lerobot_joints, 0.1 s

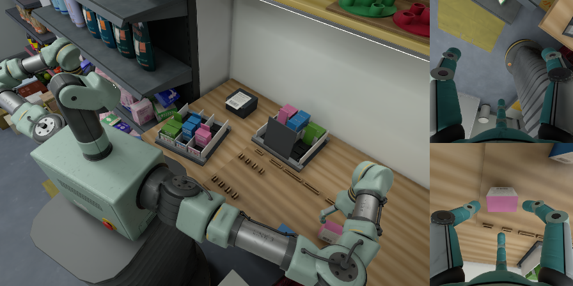R joints 63 93 -63 93 -124 109 84, 335 -611 115, 0 0 -100, 49 87 0, 82, tips 0 -49 146, 43 25 147, -42 24 146. L joints 110 89 -87 136 -122 133 -48, 272 399 205, 0 0 -100, 68 -74 0, 142, tips 0 82 147, 71 -41 147, -71 -41 147. Torso joints 382. Base. Camera -200 -450 929, 57 32 -75, 50 -87 1
{"right_j1.pos": 62.6, "right_j2.pos": 92.7, "right_j3.pos": -62.8, "right_j4.pos": 92.7, "right_j5.pos": -123.8, "right_j6.pos": 109.1, "right_j7.pos": 84.4, "right_grip.pos": 58, "right_thumb_x.pos": 0.0, "right_thumb_y.pos": -49.2, "right_thumb_z.pos": 146.5, "right_index_x.pos": 43.0, "right_index_y.pos": 24.6, "right_index_z.pos": 146.7, "right_middle_x.pos": -42.3, "right_middle_y.pos": 24.3, "right_middle_z.pos": 146.5, "left_j1.pos": 110.1, "left_j2.pos": 89.1, "left_j3.pos": -87.4, "left_j4.pos": 135.7, "left_j5.pos": -122.4, "left_j6.pos": 133.2, "left_j7.pos": -47.6, "left_grip.pos": 100, "left_thumb_x.pos": 0.0, "left_thumb_y.pos": 81.9, "left_thumb_z.pos": 146.6, "left_index_x.pos": 71.1, "left_index_y.pos": -41.1, "left_index_z.pos": 146.5, "left_middle_x.pos": -71.1, "left_middle_y.pos": -41.1, "left_middle_z.pos": 146.5, "t1.pos": 382.1, "forward.pos": 0.0, "left.pos": 0.0, "turn_left.pos": 0.0}

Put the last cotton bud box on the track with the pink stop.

{"right_j1.pos": 62.2, "right_j2.pos": 92.6, "right_j3.pos": -63.2, "right_j4.pos": 92.7, "right_j5.pos": -123.7, "right_j6.pos": 108.3, "right_j7.pos": 85.2, "right_grip.pos": 58, "right_thumb_x.pos": 0.0, "right_thumb_y.pos": -49.3, "right_thumb_z.pos": 146.5, "right_index_x.pos": 43.5, "right_index_y.pos": 25.0, "right_index_z.pos": 146.7, "right_middle_x.pos": -42.5, "right_middle_y.pos": 24.3, "right_middle_z.pos": 146.5, "left_j1.pos": 110.1, "left_j2.pos": 89.1, "left_j3.pos": -87.4, "left_j4.pos": 135.8, "left_j5.pos": -122.4, "left_j6.pos": 133.2, "left_j7.pos": -47.6, "left_grip.pos": 100, "left_thumb_x.pos": 0.0, "left_thumb_y.pos": 82.0, "left_thumb_z.pos": 146.6, "left_index_x.pos": 71.1, "left_index_y.pos": -41.1, "left_index_z.pos": 146.5, "left_middle_x.pos": -71.1, "left_middle_y.pos": -41.0, "left_middle_z.pos": 146.5, "t1.pos": 382.1, "forward.pos": 0.1, "left.pos": 0.1, "turn_left.pos": 0.0}
